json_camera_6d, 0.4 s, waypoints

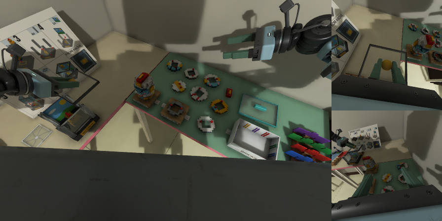R 224 -221 445, -83 -12 54, 41 -79 45, 80. L -349 -104 468, 37 -21 91, 87 43 -25, 27. Base. Head 3 60. Camera 527, 0 -50 -87
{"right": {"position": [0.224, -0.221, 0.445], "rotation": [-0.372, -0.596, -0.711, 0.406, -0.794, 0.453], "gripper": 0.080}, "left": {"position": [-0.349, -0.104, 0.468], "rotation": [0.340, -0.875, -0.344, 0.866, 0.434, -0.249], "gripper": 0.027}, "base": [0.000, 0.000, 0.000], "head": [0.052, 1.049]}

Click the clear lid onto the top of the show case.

{"right": {"position": [0.224, -0.221, 0.444], "rotation": [-0.371, -0.598, -0.711, 0.406, -0.793, 0.455], "gripper": 0.080}, "left": {"position": [-0.386, -0.036, 0.443], "rotation": [0.336, -0.875, -0.348, 0.870, 0.430, -0.243], "gripper": 0.000}, "base": [0.000, 0.000, 0.000], "head": [0.054, 1.048]}
